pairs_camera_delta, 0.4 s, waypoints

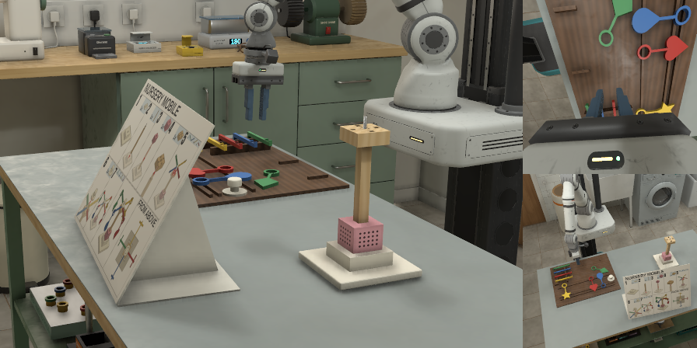R -13 -137 2007, -5 97 22, -91 5 -41, 24. Base. Camera 1338, 1 -96 -27

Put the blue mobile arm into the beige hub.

position x=-41 y=+6 z=+159 rotation rx=+2.8 ry=-0.8 rz=-3.0 | base forward=+0 left=+0 turn_left=+0.0
